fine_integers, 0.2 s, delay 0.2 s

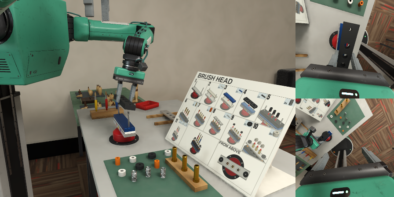R 396 -153 453, 0 0 -100, 0 -100 0, 110. L 404 63 160, -20 -11 -97, -85 -47 23, 40. Base. Camera 632 -796 381, -15 96 -24, 99 15 -1
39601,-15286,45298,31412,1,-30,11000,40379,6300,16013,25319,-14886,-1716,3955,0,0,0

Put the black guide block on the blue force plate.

39606,-15291,45295,31408,1,-11,11000,40307,6292,15117,25364,-14918,-1639,2956,12,-8,-3
